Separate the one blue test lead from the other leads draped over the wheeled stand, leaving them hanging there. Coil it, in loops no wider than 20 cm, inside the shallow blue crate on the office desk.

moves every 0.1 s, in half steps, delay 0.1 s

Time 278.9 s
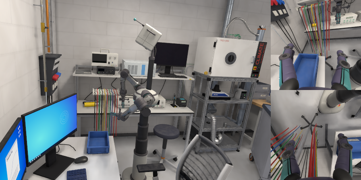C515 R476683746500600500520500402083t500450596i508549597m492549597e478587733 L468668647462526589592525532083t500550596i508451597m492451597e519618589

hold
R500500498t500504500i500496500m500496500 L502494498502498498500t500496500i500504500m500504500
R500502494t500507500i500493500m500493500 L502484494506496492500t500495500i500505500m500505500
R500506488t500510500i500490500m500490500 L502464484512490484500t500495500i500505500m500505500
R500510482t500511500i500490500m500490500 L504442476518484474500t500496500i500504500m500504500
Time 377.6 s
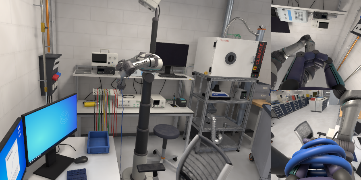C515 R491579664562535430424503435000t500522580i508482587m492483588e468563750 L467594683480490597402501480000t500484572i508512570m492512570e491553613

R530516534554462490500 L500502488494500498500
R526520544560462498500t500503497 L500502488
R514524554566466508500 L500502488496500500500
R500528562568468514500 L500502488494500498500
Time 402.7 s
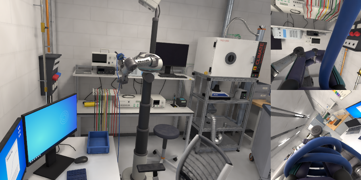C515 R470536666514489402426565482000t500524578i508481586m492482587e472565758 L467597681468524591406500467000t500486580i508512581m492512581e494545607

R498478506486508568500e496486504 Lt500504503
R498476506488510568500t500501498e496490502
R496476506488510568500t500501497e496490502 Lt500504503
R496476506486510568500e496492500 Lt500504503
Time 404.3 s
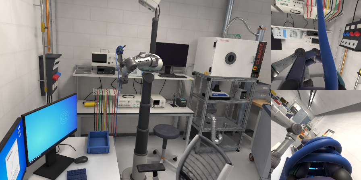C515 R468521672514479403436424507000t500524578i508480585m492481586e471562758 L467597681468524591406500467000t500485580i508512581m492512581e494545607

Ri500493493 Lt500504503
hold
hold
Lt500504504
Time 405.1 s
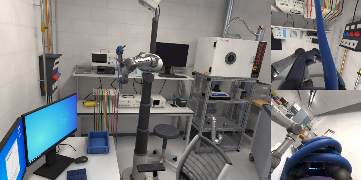C515 R468520672514479403435424507000t500524578i508480585m492481586e471562758 L467597681468524591406500467000t500486580i508512581m492512581e494545607

hold
hold
Lt500504503
Ri500493493
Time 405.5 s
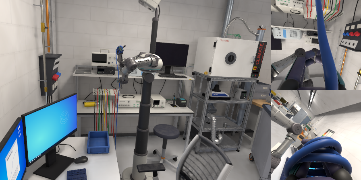C515 R468520672514479403435424507000t500524578i508480585m492481586e471562758 L467597681468524591406500467000t500486580i508512581m492512581e494545607

hold
hold
Rm500492491
hold
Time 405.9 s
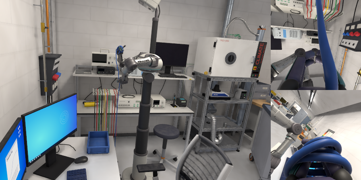C515 R468520672514479403435424507000t500524578i508480585m492481586e471562758 L467597681468524591406500467000t500486579i508512581m492512581e494545607

Ri500493492
hold
Lt500504504
hold
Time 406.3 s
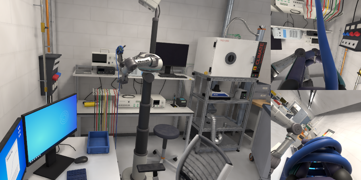C515 R468520672514479403435424507000t500524578i508480585m492481586e471562758 L467597681468524591406500467000t500486580i508512581m492512581e494545607

Lt500504504
Ri500493493
hold
Lt500503503
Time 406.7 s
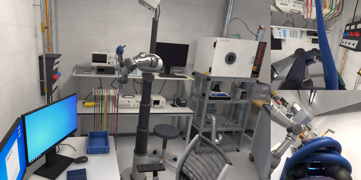C515 R468520672514479403435424507000t500524578i508480585m492481586e471562758 L467597681468524591406500467000t500486580i508512581m492512581e494545607

hold
Ri500493492
hold
hold
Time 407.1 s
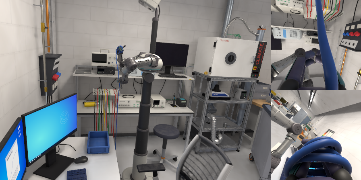C515 R468520672514479403435424507000t500524578i508480585m492481586e471562758 L467597681468524591406500467000t500486580i508512581m492512581e494545607

hold
hold
Ri500493493
Lt500504504
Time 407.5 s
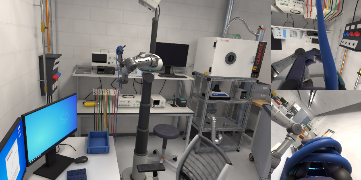C515 R468520672514479403435424507000t500524578i508480585m492481586e471562758 L467597681468524591406500467000t500486580i508512581m492511581e494545607

R502498500500500502500
R502498494500504504500
R502498488500508506500i500493492
R502500480500514510500e492466512 L500498500
R500504474502522514500e488448512 L500498500502500500500t500504502
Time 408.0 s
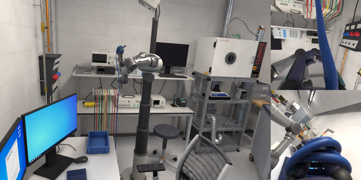C515 R468521670510480403438422510000t500524578i508480585m492481586e470558759 L467597681468524591406500467000t500486580i508512581m492511581e494545607

R500508462508526520500e484478478 L498496500504502502500
R494510444514532526500i500493493 L496492502506502504500
R470516422522544528500 L494488504510504504500t500503503
R444524400536554532500 L490482508516506504500
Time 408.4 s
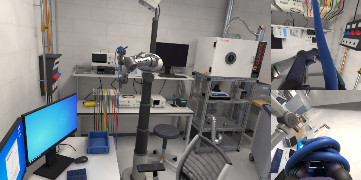C515 R467522662495486401452414515000t500524578i508480585m492481586e467557752 L466596681468522592405499467000t500486579i508512581m492511581e494545607

R420536402554560532500e478454392 L490476516518508504500
R400554428572562528500i500493492e486430412 L498472526518510506500
R390570468584558520500e496428430 L510468532516510504500t500504503
R390582508592554510500e502438450 L526470534510510502500t500504504
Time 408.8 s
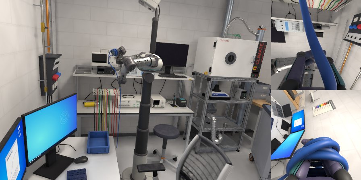C515 R447534642449523417477403488000t500524578i508480585m492481586e462545726 L465590685474507596403500474000t500486580i508512581m492511581e491545611

R400592544592548498500e504452466 L538478526500508500500e498498504
R416592576584542488500e504472482 L544486510492506500500e506486490
R436580600576538484500e502486502 L538492492484504498500
R456558618566534484500e496490518 L522500478480502496500
